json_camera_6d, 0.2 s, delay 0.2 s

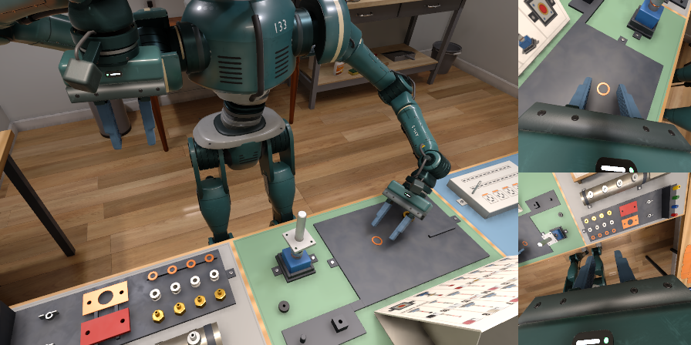R -181 -51 456, -5 74 67, -96 15 -24, 36. L 336 151 848, -55 82 15, -62 -52 59, 46. Base. Camera 1539, 0 -74 -68
{"right": {"position": [-0.181, -0.051, 0.456], "rotation": [0.277, 0.653, -0.705, -0.960, 0.151, -0.236], "gripper": 0.036}, "left": {"position": [0.336, 0.151, 0.848], "rotation": [-0.563, -0.232, -0.793, -0.616, -0.523, 0.590], "gripper": 0.046}, "base": [0.000, 0.000, 0.000]}

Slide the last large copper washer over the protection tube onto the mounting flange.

{"right": {"position": [-0.181, -0.051, 0.456], "rotation": [0.276, 0.653, -0.705, -0.960, 0.151, -0.236], "gripper": 0.036}, "left": {"position": [0.327, 0.174, 0.863], "rotation": [-0.563, -0.231, -0.793, -0.616, -0.523, 0.589], "gripper": 0.038}, "base": [0.000, 0.000, 0.000]}
